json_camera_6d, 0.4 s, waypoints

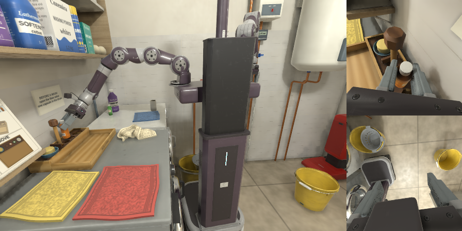R 618 -259 1255, 4 94 34, 99 -9 12, 94. L -557 54 775, -42 80 -44, -84 -15 52, 31. Base. Camera 416, -4 -94 -34
{"right": {"position": [0.618, -0.259, 1.255], "rotation": [-0.141, -0.329, 0.934, 0.989, -0.088, 0.119], "gripper": 0.094}, "left": {"position": [-0.557, 0.054, 0.775], "rotation": [-0.353, -0.584, -0.730, -0.838, -0.149, 0.525], "gripper": 0.031}, "base": [0.000, 0.000, 0.000]}

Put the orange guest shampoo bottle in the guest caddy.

{"right": {"position": [0.619, -0.259, 1.255], "rotation": [-0.141, -0.330, 0.934, 0.989, -0.089, 0.118], "gripper": 0.094}, "left": {"position": [-0.562, 0.063, 0.770], "rotation": [-0.354, -0.584, -0.730, -0.838, -0.148, 0.525], "gripper": 0.000}, "base": [0.000, 0.000, 0.000]}
